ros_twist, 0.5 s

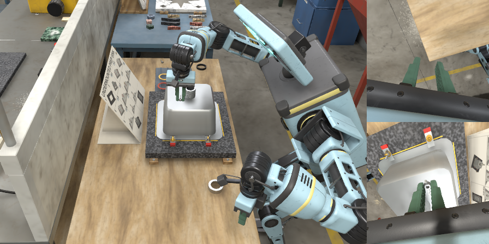R 550 -64 235, -1 -7 -100, 100 -9 0, 13. L 371 486 190, 0 0 -100, -53 -85 0, 31. Base. Camera 608 1119 1076, -5 -77 -63, -100 4 3

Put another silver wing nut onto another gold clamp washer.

right_twist: {linear: {x: 0.048, y: 0.121, z: -0.192}, angular: {x: -0.01, y: 0.01, z: 0.13}}
right_gripper: {position: 0.000}
left_twist: {linear: {x: 0.000, y: 0.000, z: 0.000}, angular: {x: 0.00, y: 0.00, z: 0.00}}
left_gripper: {position: 0.031}
cmd_vel: {linear: {x: 0.000, y: 0.000}, angular: {z: 0.000}}
